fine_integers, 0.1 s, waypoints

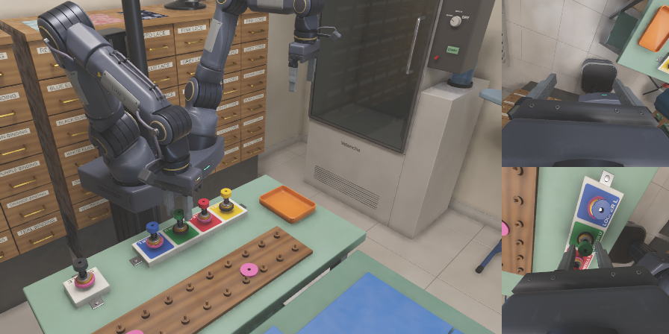R 401 -313 77, 1 0 -100, -99 -16 0, 37. L 442 213 259, 0 0 -100, 0 -100 0, 110. Base. Camera 928 -832 624, -46 73 -50, 84 54 1
40138,-31342,7695,-23958,20315,-102,3712,44240,21288,25947,-31399,0,33,11000,0,0,0

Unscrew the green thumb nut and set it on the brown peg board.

40154,-31404,7600,-18551,25382,-81,3712,44255,21315,25937,-31402,-1,19,11000,58,-1,0
